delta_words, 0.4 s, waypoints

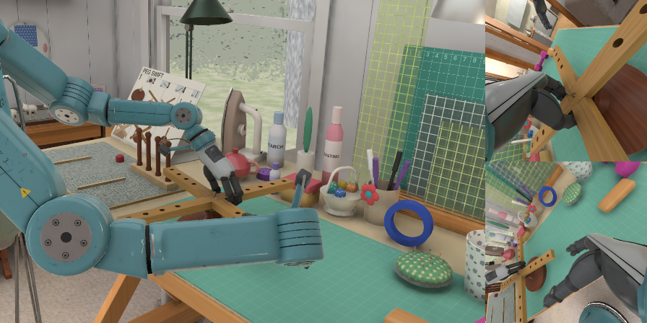R 70 402 790, -50 22 84, 72 64 26, 96, tips 15 -12 123, 21 106 124, 4 106 125. L -17 485 1134, 24 95 19, -65 1 76, 33, tips 15 -21 124, 24 -69 126, 7 -70 126. Base. Camera 573, 2 32 95, 100 -5 0

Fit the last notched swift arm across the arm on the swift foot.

R right 0 L left 2 up 22 away 3 ccw 1 open 20t500504500i500489499m499493499 B500500500
